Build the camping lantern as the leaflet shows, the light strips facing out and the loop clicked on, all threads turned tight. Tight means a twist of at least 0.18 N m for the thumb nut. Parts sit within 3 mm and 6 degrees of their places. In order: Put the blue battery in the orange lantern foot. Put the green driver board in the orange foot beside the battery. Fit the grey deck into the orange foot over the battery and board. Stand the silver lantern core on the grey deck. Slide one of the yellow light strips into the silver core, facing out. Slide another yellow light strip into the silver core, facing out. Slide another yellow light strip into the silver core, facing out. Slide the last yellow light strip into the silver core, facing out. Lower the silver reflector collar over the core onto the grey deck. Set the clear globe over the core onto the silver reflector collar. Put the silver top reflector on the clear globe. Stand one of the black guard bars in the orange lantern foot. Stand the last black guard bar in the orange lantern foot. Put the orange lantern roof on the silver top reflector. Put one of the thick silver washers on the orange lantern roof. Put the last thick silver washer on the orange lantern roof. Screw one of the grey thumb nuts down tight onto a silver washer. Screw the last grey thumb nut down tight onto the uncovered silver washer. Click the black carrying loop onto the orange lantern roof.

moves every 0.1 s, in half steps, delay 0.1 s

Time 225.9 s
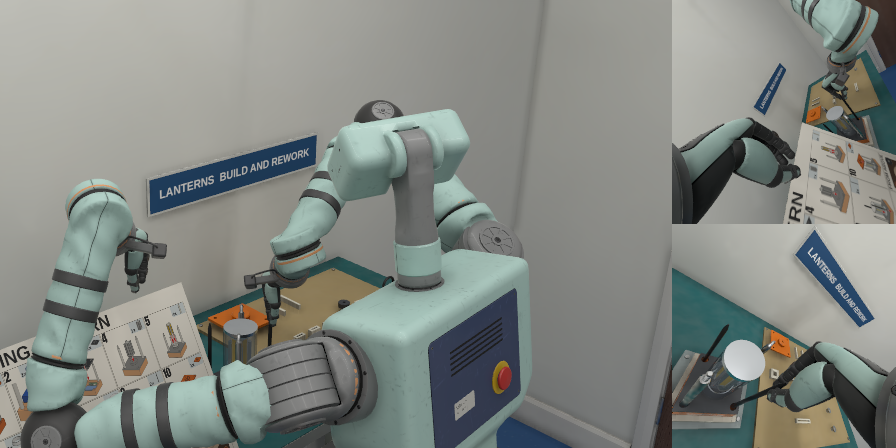C523 R484696615498600502471497596000t513529605i514543605m506537557e528616644 L436656565501598517495517402009t513471605i518450605m504450606e424680500

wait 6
R504496500
hold
hold
hold
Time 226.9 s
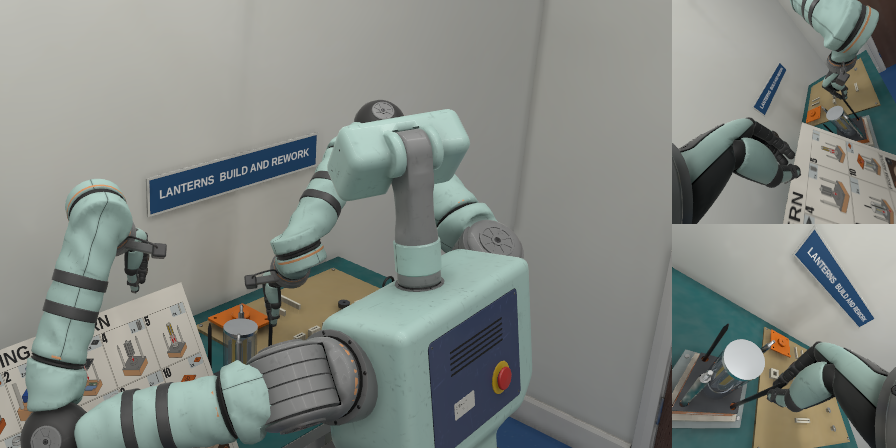C523 R484696615498600502471497596000t513529605i514544606m506537557e528616644 L436656565501598517495517402009t513471605i518450605m504450606e424680500

hold
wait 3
R503496503
hold
hold
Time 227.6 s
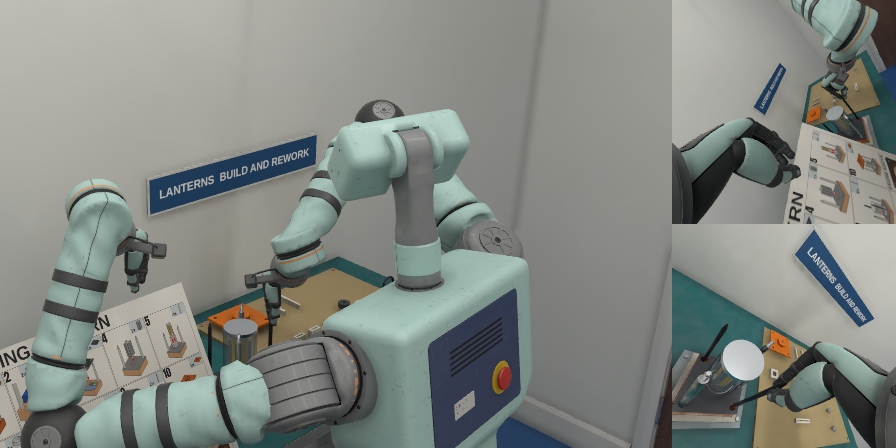C523 R484696615498600502471497596000t513529605i514544606m506537557e528616644 L436656565501598517495517402009t513471605i518450605m504450606e424680500

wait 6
R502498501
R502500501
R504502502
R504502502
R503502499
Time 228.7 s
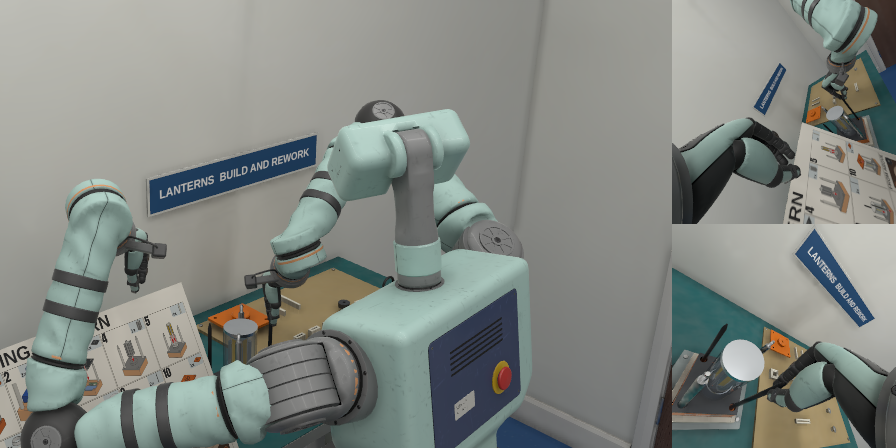C523 R484696615498600502471497596000t513529605i514544606m506537557e528617645 L436656565501598517495517402009t513471605i518450605m504450606e424680500

R503502499
hold
hold
hold
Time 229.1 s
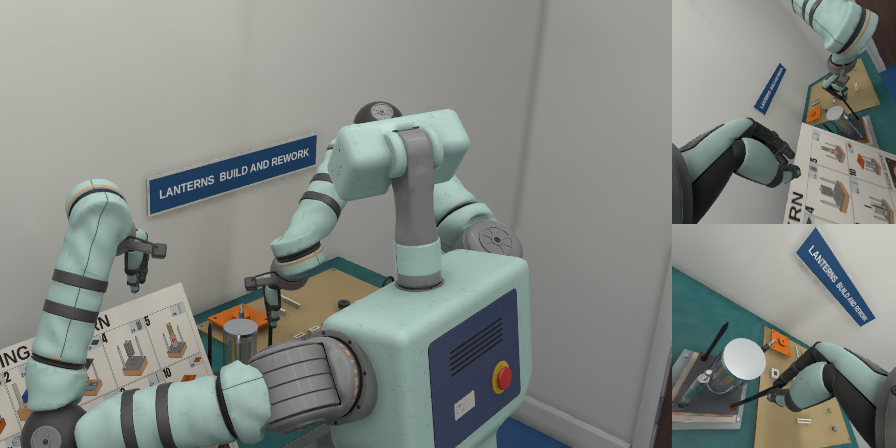C523 R484697615498600502471497596000t513529605i514544606m506537557e528617645 L436656565501598517495517402009t513471605i518450605m504450606e424680500

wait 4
R501498498501500498500
R499500497
R501510498501500498500
R503518499
R502520501
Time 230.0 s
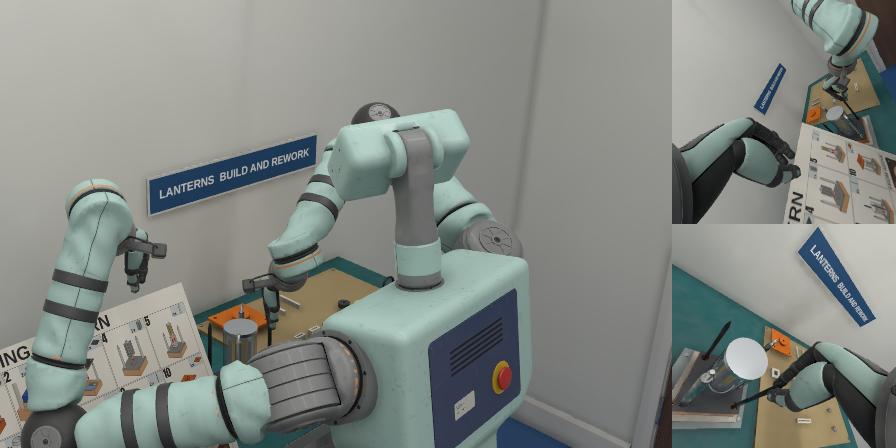C523 R484699615500600503471497596000t513529605i514544606m506537557e526618644 L436656565501598517495517402009t513471605i518450605m504450606e424680500

R502518501
R502512501
R503506499
hold
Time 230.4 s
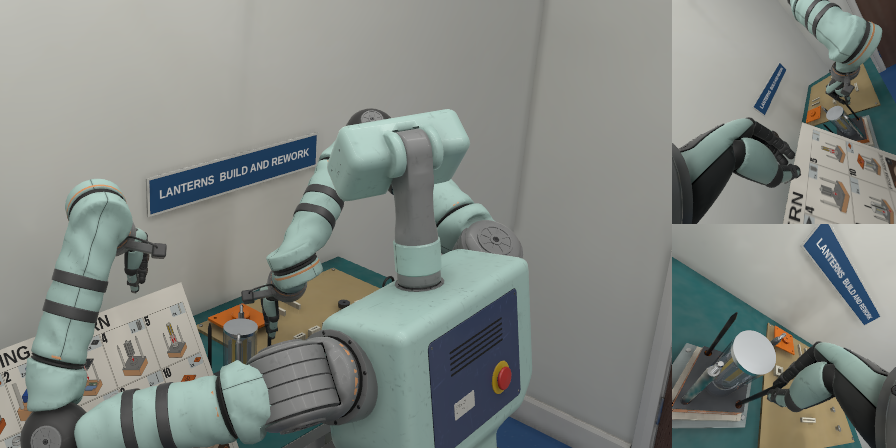C523 R484703615500600503471497596000t513529605i514544606m506537557e524621644 L436656565501598517495517402009t513471605i518450605m504450606e424680500

hold
R504498502
hold
hold
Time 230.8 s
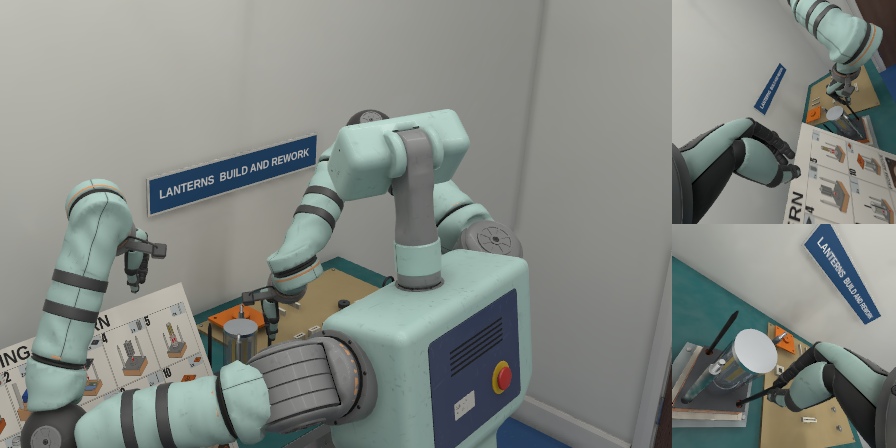C523 R484703615500600503471497596000t513529605i514544606m506537557e524621644 L436656565501598517495517402009t513471605i518450605m504450606e424680500

hold
Rt500504499i500498499
R503496499500502500500t499500500i500501500
R503498499500500500500t500499500
R503496499t500499500i500502501
R502484501t501498500i500503501
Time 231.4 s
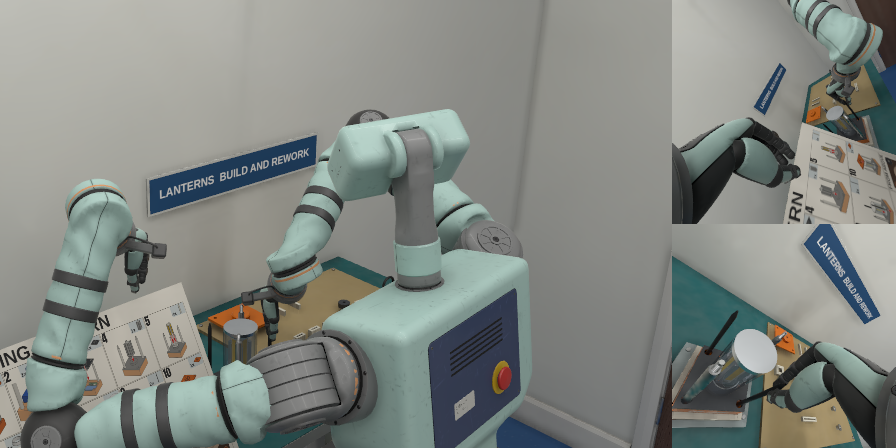C523 R484703615500600503471497596001t513527605i514543605m506537557e524621644 L436656565501598517495517402009t513471605i518450605m504450606e424680500

R502472501t500498500i499505501
R504468500t500493499i498512499m500500502
R504466500t500496499i499510499m500499503
R503470499t500499500m500499504
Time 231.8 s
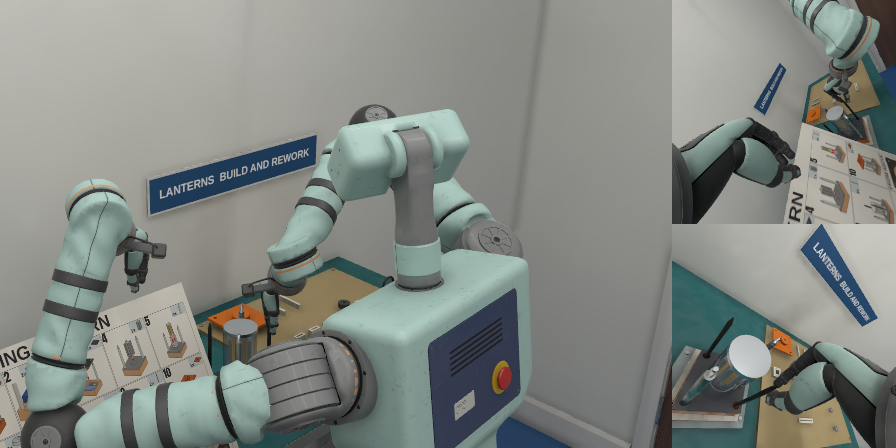C523 R484698615500600503471497596008t513523605i513550606m506537558e527617644 L436656565501598517495517402009t513471605i518450605m504450606e424680500

R502476501t500502500i500503500m500500502
R502482501m500500502
R502488501
hold
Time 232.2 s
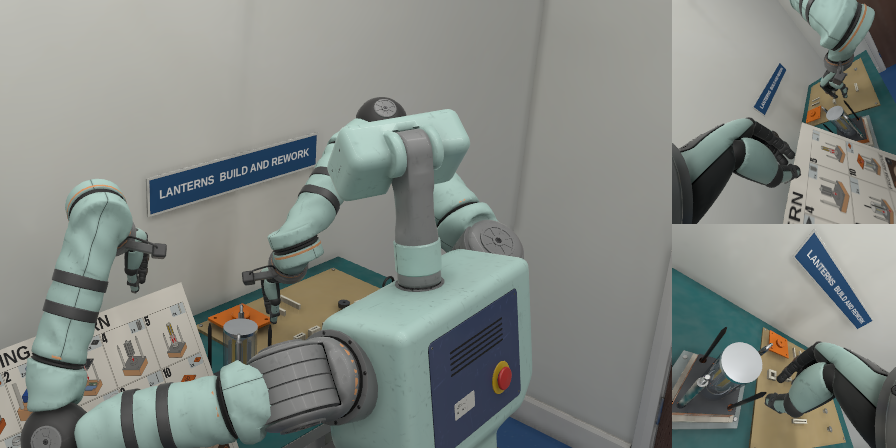C523 R484693615500600503471497596010t513523604i513555606m506536562e529614643 L436656565501598517495517402009t513471605i518450605m504450606e424680500

hold
hold
Rt500499500i500501500
Rt500493502i500509502m499501508
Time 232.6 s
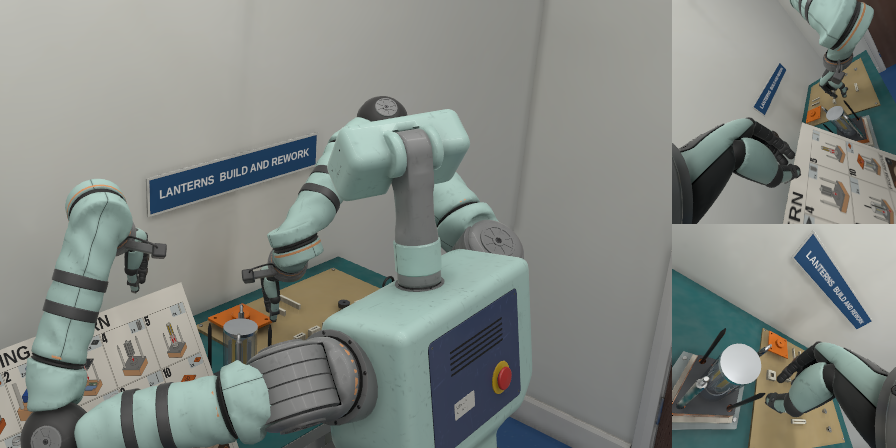C523 R484693615500600503471497596009t513524604i513555606m506536562e529614643 L436656565501598517495517402009t513471605i518450605m504450606e424680500

Rt500481502i502520502m498507525
Rt500472499i505528499m498532539
Rt500473497i505525496m499544534
Ri505515497m501544518
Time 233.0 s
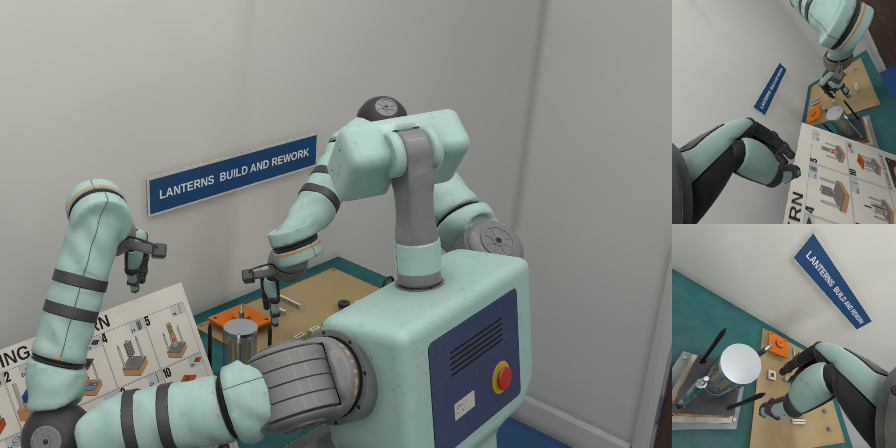C523 R484693615500600503471497596050t513503606i516578607m503552596e529614643 L436656565501598517495517402009t513471605i518450605m504450606e424680500

Rm502527503
Rm502513499
hold
hold
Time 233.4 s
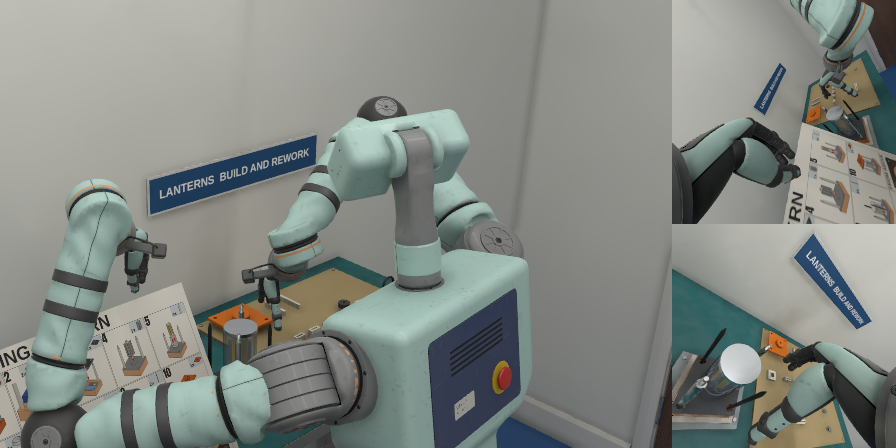C523 R484693615500600503471497596081t513490603i520589604m505588605e529614643 L436656565501598517495517402009t513471605i518450605m504450606e424680500

hold
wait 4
R500490515500494500500t500506501i500496501m500497500
R495484533500486500500t500512501i500490501m500492500
R487492555499476502500t500515501i500487501m500488500
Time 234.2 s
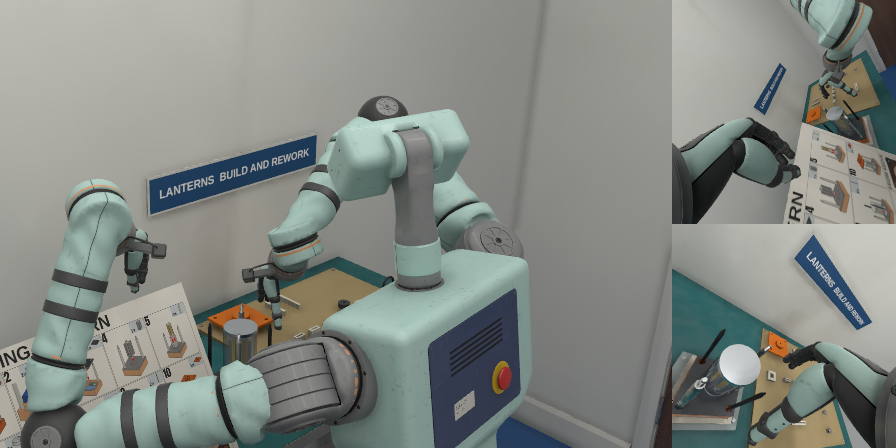C523 R483693616500600503469497595081t513491604i520588605m506589605e530614644 L436657565501598517495517402009t513471605i518450605m504450606e424680500

R480502576499470502500t500512500i500489500m500488500
R479510589497468501500t500504500i501491500m500488500
R477518593498468499500t500505500i500497500m500495500
R475522592500470500500i500497500m500495500
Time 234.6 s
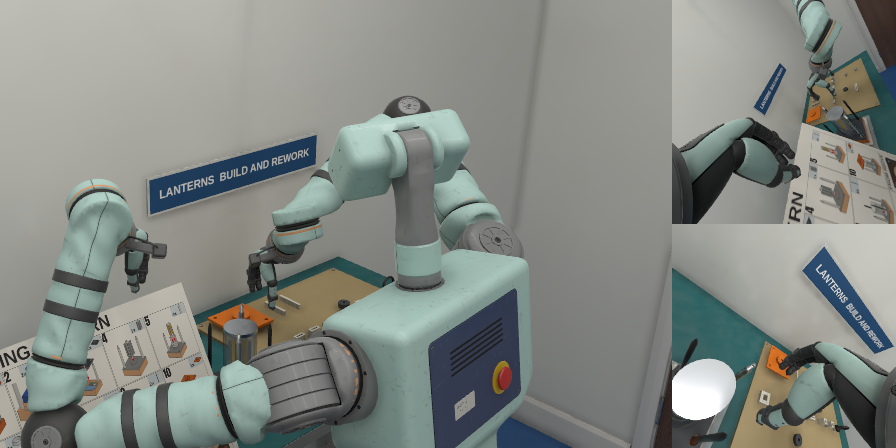C523 R479693632500600502450499586056t513506605i520573606m506574605e543617654 L436656565501598517495517402009t513471605i518450605m504450606e424680500

R475526592499470502500t500506500i500500499m500499500
R477530588499470502500t500501500i500499500m500498500
R477532588499472502500t500502500m500498500
R478536586500472500500t500499500i500499500m500499500
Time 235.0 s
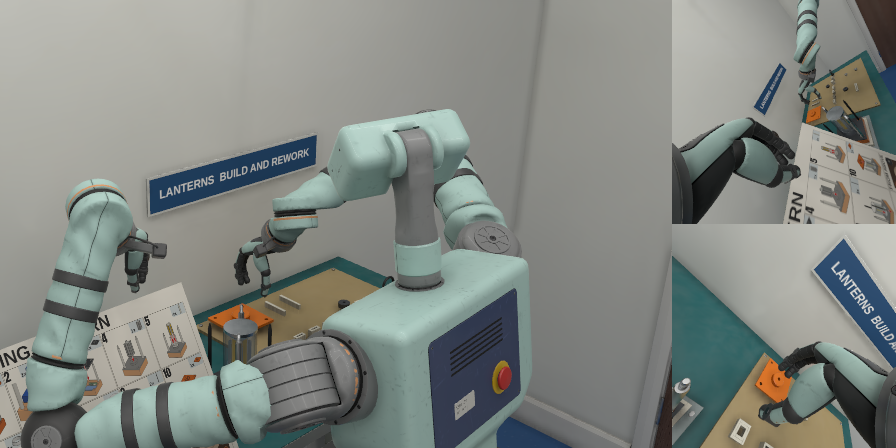C523 R472700654500600500429500571049t513510605i520571605m505571605e554628664 L436656565501598517495517402009t513471605i518450605m504450606e424680500

R479542584500472500500
R478550580499472502500
R480554572499474502500
R484558556501480503500
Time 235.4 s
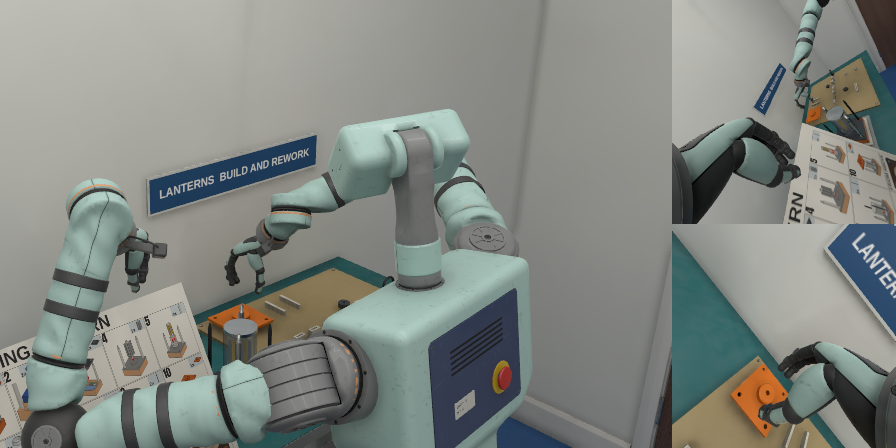C523 R467711672501600500416501554048t513509605i520570605m505570605e555637667 L436656565501599517495517402009t513471605i518450605m504450606e424680500

R490558537501486503500
R495546517
R498530504
R501518498
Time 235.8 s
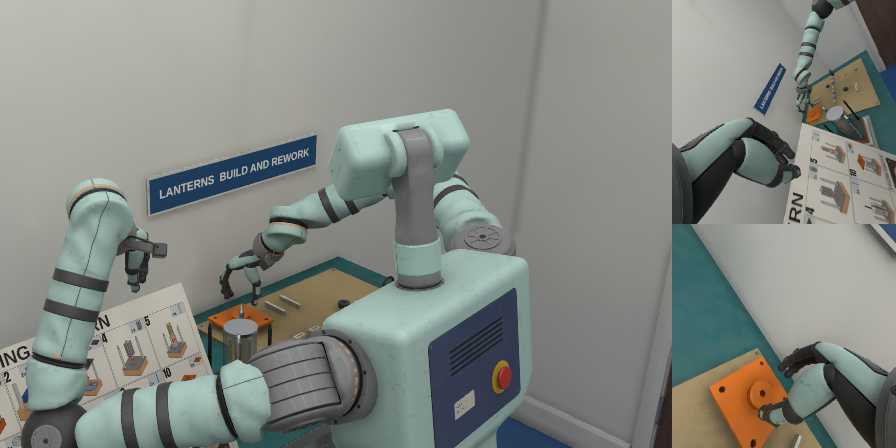C523 R465722680500600500412500547048t513509605i520570605m505570605e552644668 L436656565501599517495517402009t513471605i518450605m504450606e424680500

R501510498
R501502498500500500500
hold
hold
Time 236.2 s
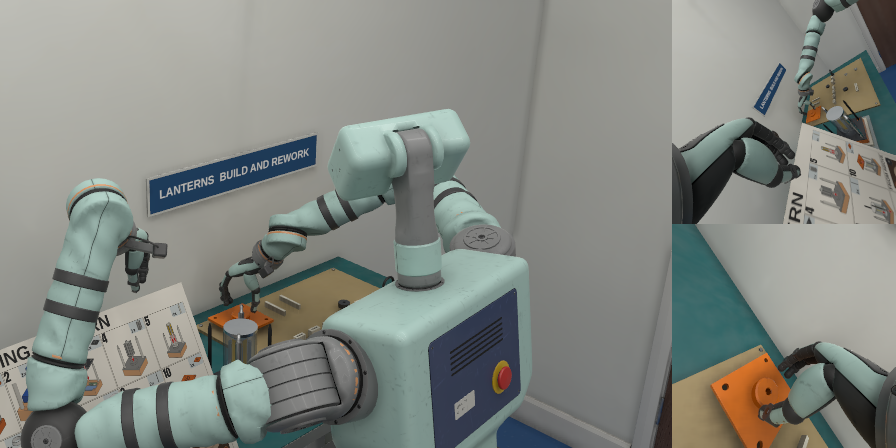C523 R465725680500600500412500547048t513509605i520570605m505570605e552646668 L436656565501599517495517402009t513471605i518450605m504450606e424680500

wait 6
R502508496
R504518495
R503520497
R503516499
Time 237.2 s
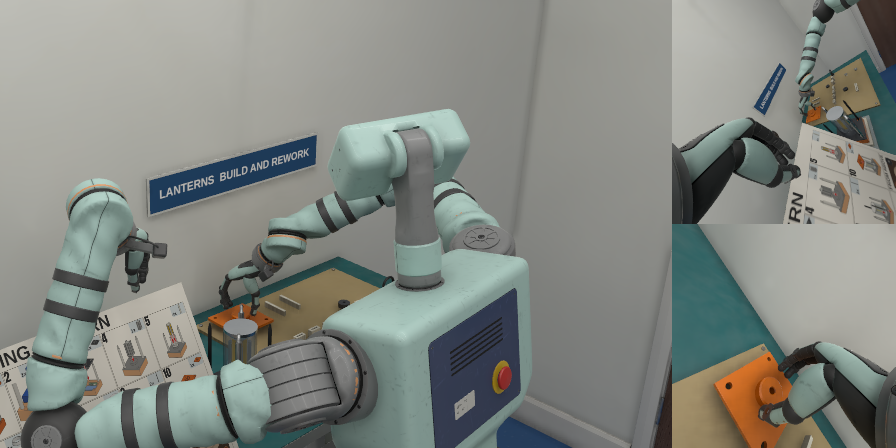C523 R465728679500600500412500547048t513509605i520570605m505570605e551648668 L436656565501599517495517402009t513471605i518450605m504450606e424680500

R503510499
R503504497
R502500496
R501498498
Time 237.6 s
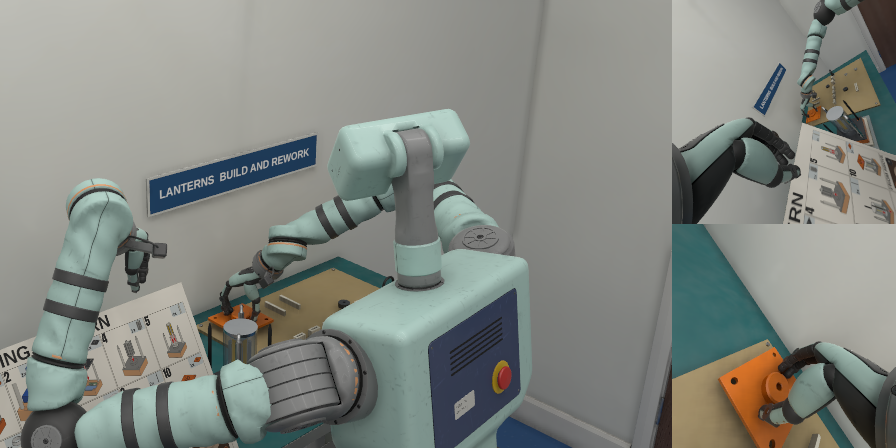C523 R465730679500600500412500547048t513509605i520570605m505570605e551649668 L436656565501599517495517402009t513471605i518450605m504450606e424680500

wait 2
Rt500505500i500495500m500495500
hold
Ri500495500m500495500
Rt500504500i500495500m500495500
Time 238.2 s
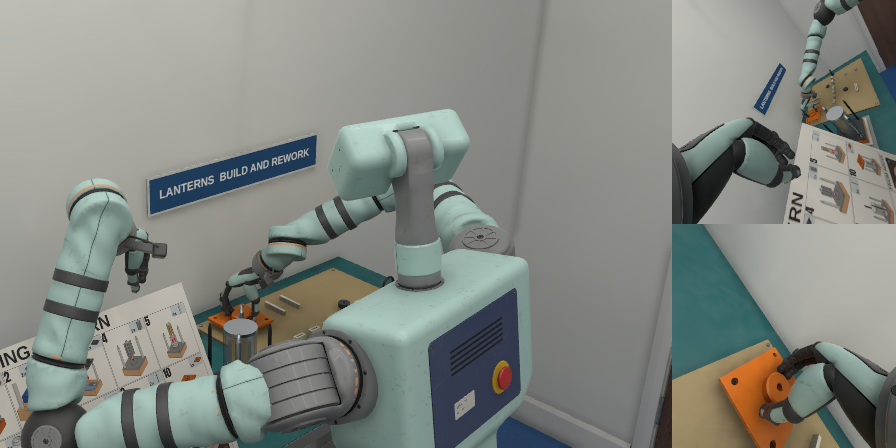C523 R465730679500600500412500547041t513512605i520566605m505566605e551649668 L436656565501599517495517402009t513471605i518450605m504450606e424680500

Rt500504500i500495500m500495500
Rt500504500i500495500m500498500
Rt500505500i500495500m500501500
Rt500501500i500499500m500499500
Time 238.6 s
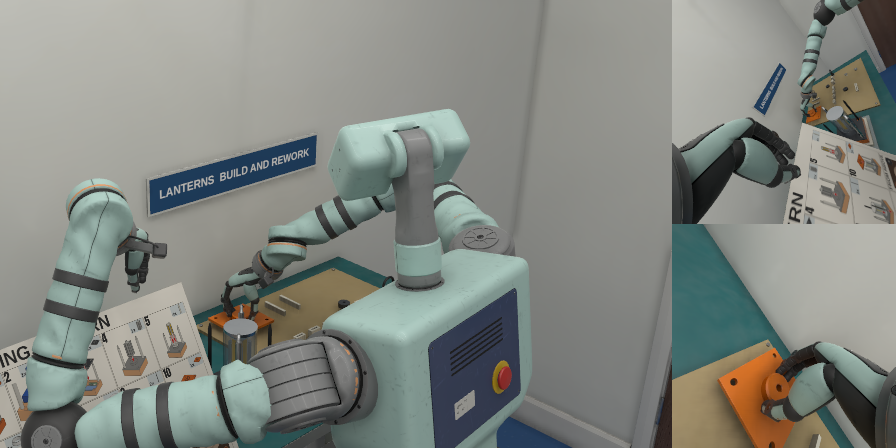C523 R465730679500600500412500547034t513515605i520561606m505563605e551649668 L436656565501599517495517402009t513471605i518450605m504450606e424680500

Rt500507499i500498499m500496499
Rt501512498i499495499m500493499
Rt501510498i499495499m500495499
Rt501511498m500495499
Ri500495499
hold
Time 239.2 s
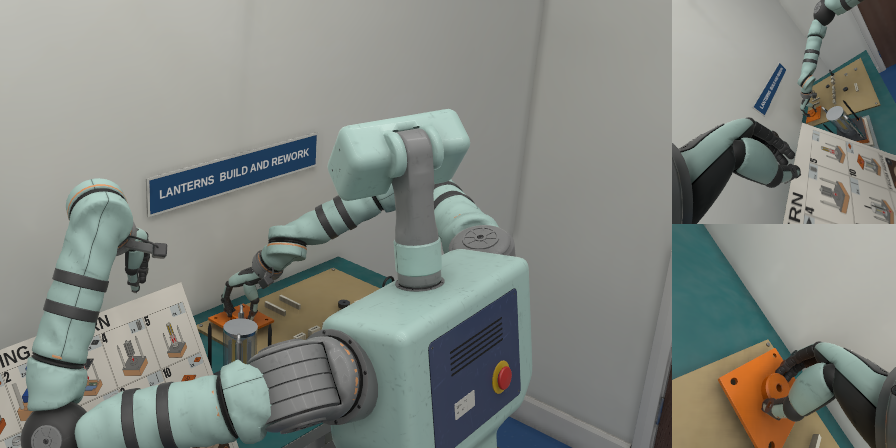C523 R465730679500600500412500547032t513517605i520560605m506561605e551649668 L436656565501599517495517402009t513471605i518450605m504450606e424680500

Rt500511498
R503494499t500514497i499493499m500492498
R503486499
R503474497t501514497i499492499
R505462493
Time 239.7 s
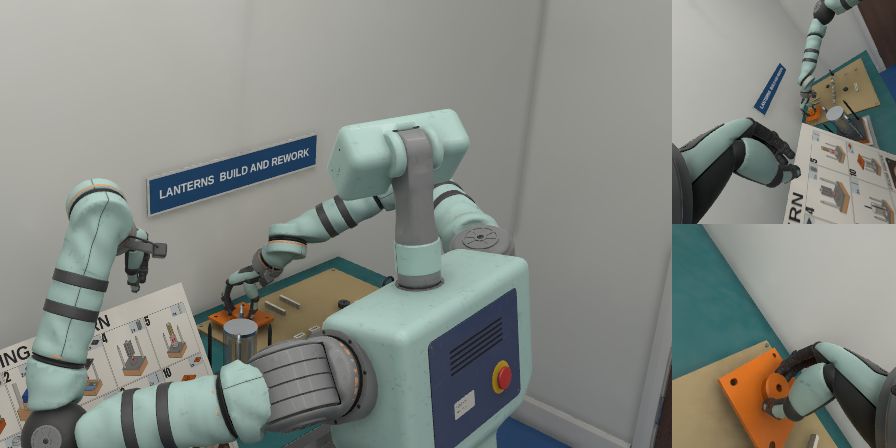C523 R465728679500600500412500547031t513517605i520560605m506561605e552647668 L436656565501599517495517402009t513471605i518450605m504450606e424680500

R505444485t501515497
R505424469t502517496i499492498m499491497
R506410455
R504410441500498500500
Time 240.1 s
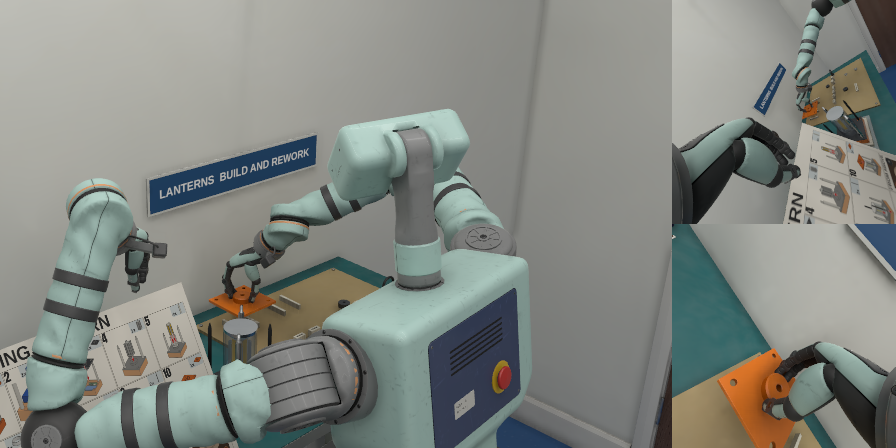C523 R466713673500600500412500547031t513517605i520559605m505561605e555638667 L436656565501599517495517402009t513471605i518450605m504450606e424680500

R502416429e500450485
R505424419e495452482
R505432413e489454480
R505442408e485460480
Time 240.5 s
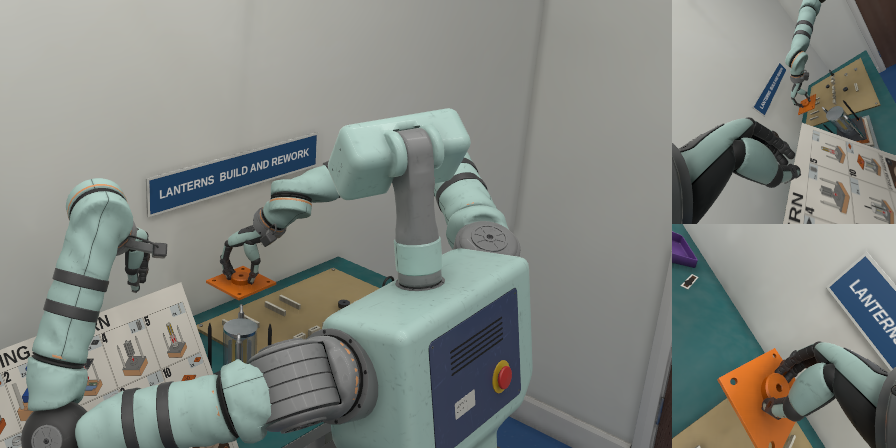C523 R467698659499600500411499546031t513517605i520560605m505561605e556630665 L436656565501599517495517402009t513471605i518450605m504450606e424680500

R504448406
R506458405 L503498499
R508466401
R510476397
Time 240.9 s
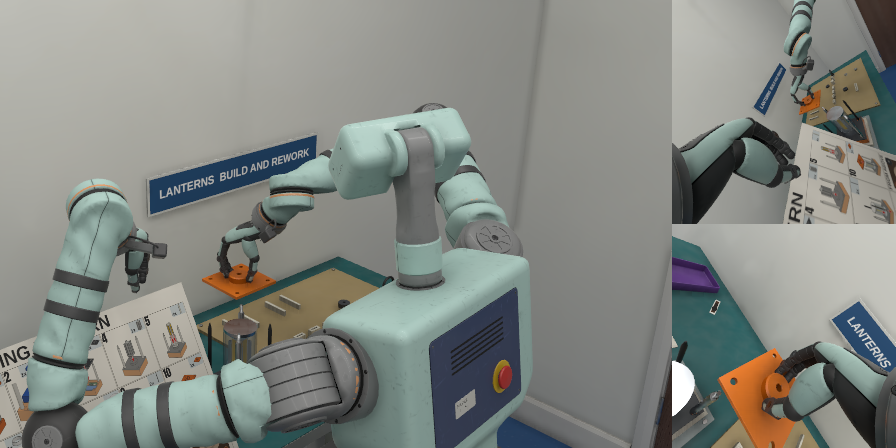C523 R468687635499600500411499546031t513517605i520560605m505561605e551619659 L436657565501599517495517402009t513471605i518450605m504450606e425680500

R511488398
R513500405
R514512428
R511520459
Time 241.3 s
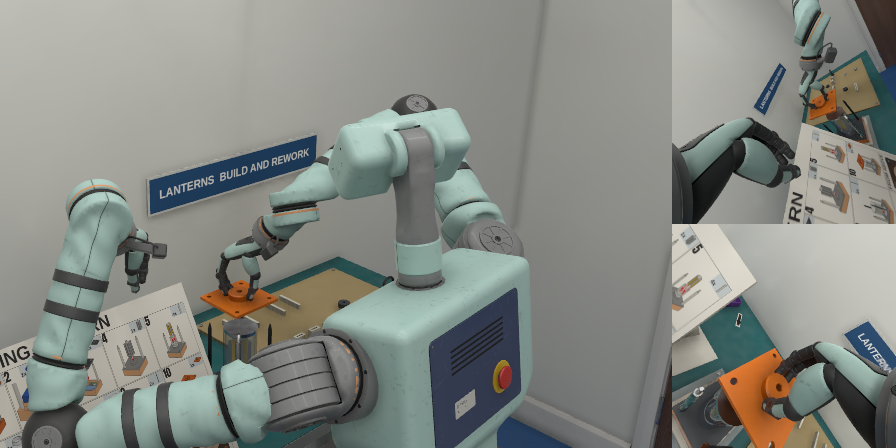C523 R470687615500600500411499546031t513517605i520560605m505561605e542615653 L436657565501599517495517402009t513471605i518450605m504450606e425680500

R508520482
R507514494
R504508500
hold
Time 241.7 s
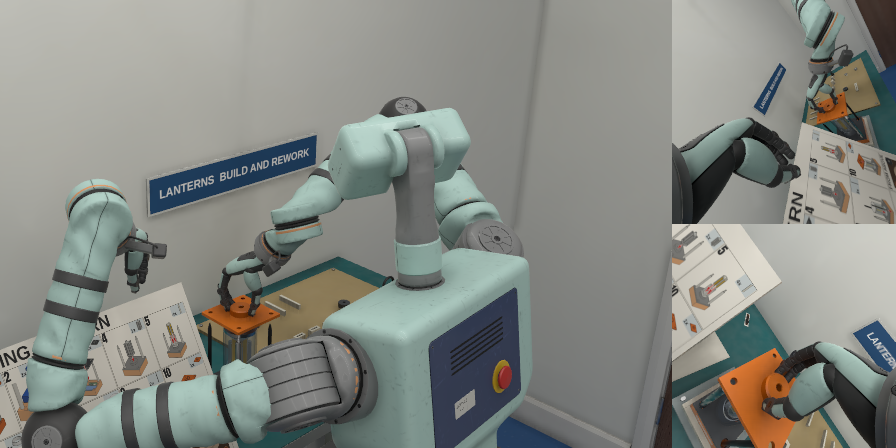C523 R471691613500600500411500546031t513517605i520560605m505561605e539617652 L436657565501599517495517402009t513471605i518450605m504450606e425680500

Rt500517496i498491498m501492498
hold
hold
hold
hold
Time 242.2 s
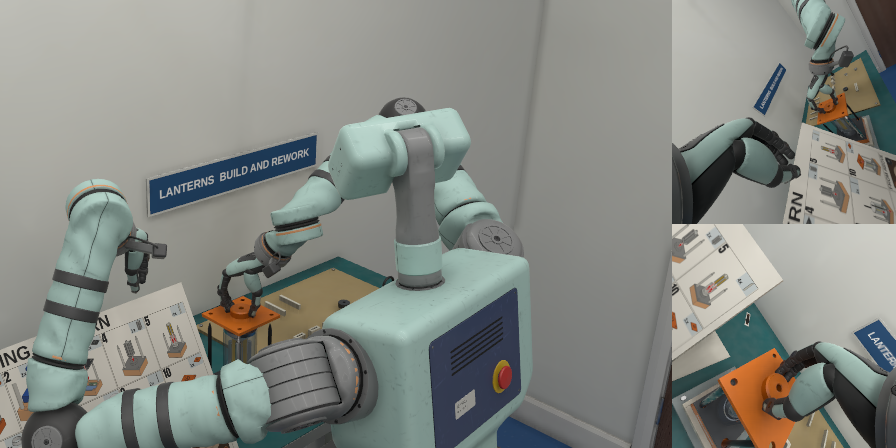C523 R471691613500600500411500546031t513517604i520560605m506561605e539617652 L436657565501599517495517402009t513471605i518450605m504450606e425680500

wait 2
R502500501500498500500
R499502502
R500506500499498502500
R503512499
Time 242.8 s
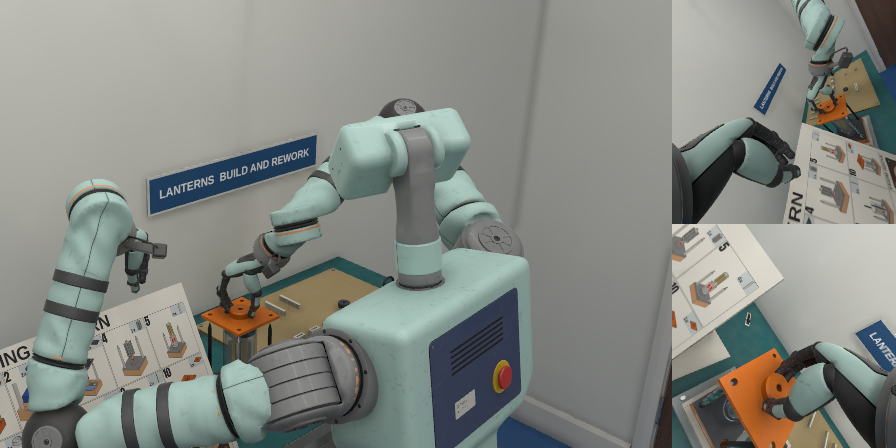C523 R470692613500600500411500545031t513517604i520560605m506561605e539617653 L436657565501598517495517402009t513471605i518450605m504450606e425680500

R504512502
R502510501
R503508499
R503506499
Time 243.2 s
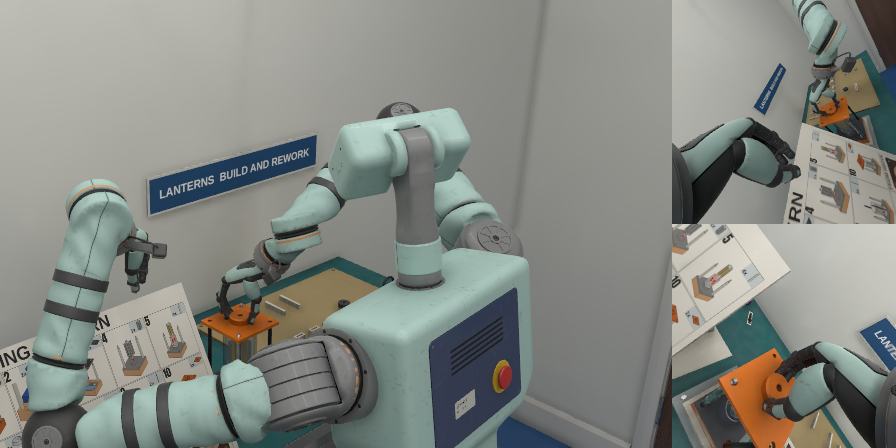C523 R470696613499600500411499545031t513517604i520560605m506561605e537620653 L436657565501599517495517402009t513471605i518450605m504450606e425680500

hold
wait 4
R504498502
hold
hold
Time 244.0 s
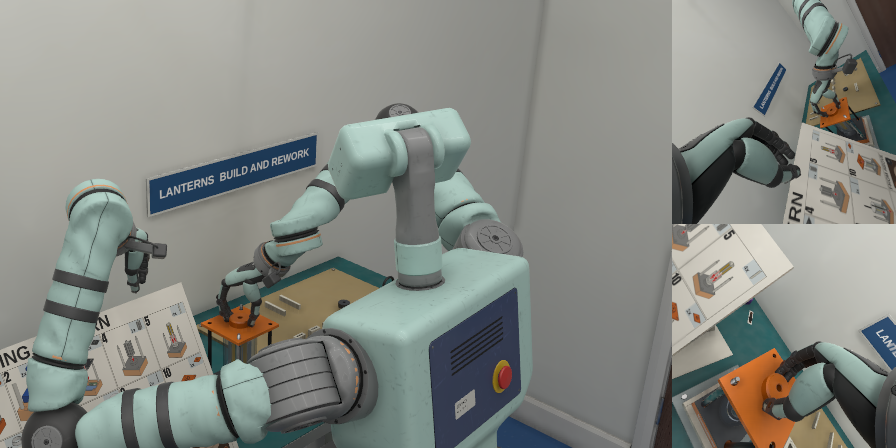C523 R470696613499600500411499545031t513517604i520560605m506561605e537620653 L436657565501598517495517402009t513471605i518450605m504450606e425680500

hold
hold
R503498499500502500500t501509499i499495499m500495499
Rt501500500i500499500m500499500
